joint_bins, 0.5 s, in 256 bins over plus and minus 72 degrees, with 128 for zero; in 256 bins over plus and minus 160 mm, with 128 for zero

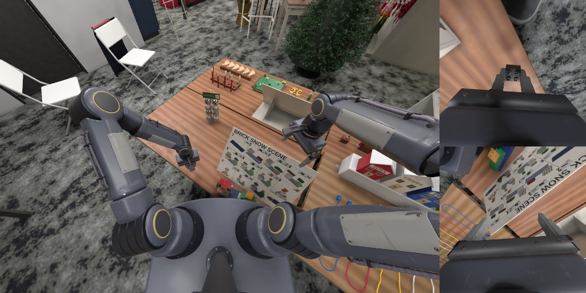R joints 20 -4 17 119 -21 65 -103, 322 -281 352, 0 0 -100, 95 32 0, 110. L joints 11 53 15 117 -76 33 -91, 388 162 72, 1 0 -100, -33 94 0, 30. Torso joints 575. Base. Head 0 58. Camera 41 0 834, 53 0 -85, 0 -100 0

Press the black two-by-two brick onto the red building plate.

128 128 128 128 128 128 128 254 119 112 150 139 147 145 108 0 128 128 128 128 128 128
